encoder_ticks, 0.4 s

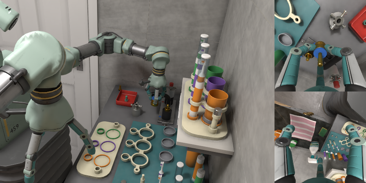R joints 122 38 -78 111 -106 139 119, 360 -162 396, 0 0 -100, 0 100 0, 142, tips 0 -82 147, 71 41 147, -71 41 147. L joints 69 84 -69 93 -127 109 143, 389 567 108, 0 0 -100, -98 18 0, 27, tips 0 21 146, 19 -10 146, -19 -11 146. Torso joints 409. Base. Camera 669 -507 841, -28 80 -53, 93 37 7
3436,2478,1163,3310,840,3625,3405,142,0,-82,147,71,41,147,-71,41,147,2836,3003,1258,3104,598,3293,3673,27,0,21,146,19,-10,146,-19,-11,146,409,0,0,2048

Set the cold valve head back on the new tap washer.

3437,2477,1163,3309,840,3626,3404,142,0,-82,147,71,41,147,-71,41,147,2936,2896,1260,2953,493,3435,3758,13,0,2,136,-7,4,129,7,3,130,408,0,0,2048
